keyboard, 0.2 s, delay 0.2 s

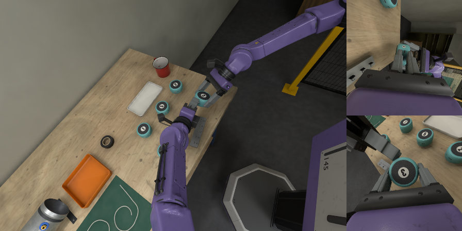R 21 588 374, -70 60 -38, -38 13 91, 70. L -14 566 342, 34 37 86, 33 -91 26, 14. Camera 691, -16 88 45, 98 18 0

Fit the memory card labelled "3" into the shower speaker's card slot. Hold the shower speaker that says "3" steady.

R> x10 L> a13 r7 s18 e1 j1
